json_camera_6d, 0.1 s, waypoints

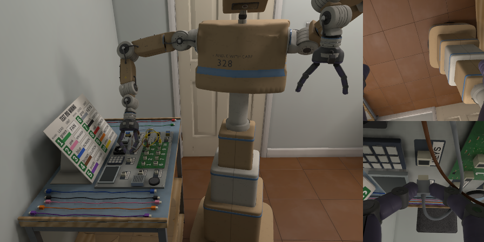R -253 138 1328, 0 97 -24, 100 -2 -8, 10, tips 0 -14 145, 0 13 146. L 482 -109 965, 5 89 45, -96 -8 26, 126, tips 0 75 146, 0 -74 147. Base. Camera 772, -5 -89 -45
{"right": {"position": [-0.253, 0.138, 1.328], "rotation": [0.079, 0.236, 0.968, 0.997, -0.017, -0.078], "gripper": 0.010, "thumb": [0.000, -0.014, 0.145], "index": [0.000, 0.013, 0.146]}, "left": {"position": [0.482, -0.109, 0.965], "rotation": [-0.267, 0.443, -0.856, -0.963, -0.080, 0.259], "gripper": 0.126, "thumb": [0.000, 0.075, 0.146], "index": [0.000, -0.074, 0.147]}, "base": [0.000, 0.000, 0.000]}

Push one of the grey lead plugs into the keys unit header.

{"right": {"position": [-0.253, 0.138, 1.327], "rotation": [0.081, 0.231, 0.970, 0.997, -0.017, -0.079], "gripper": 0.001, "thumb": [0.000, 0.001, 0.139], "index": [0.000, -0.009, 0.136]}, "left": {"position": [0.482, -0.109, 0.965], "rotation": [-0.267, 0.442, -0.856, -0.963, -0.081, 0.259], "gripper": 0.126, "thumb": [0.000, 0.075, 0.146], "index": [0.000, -0.074, 0.147]}, "base": [0.000, 0.000, 0.001]}
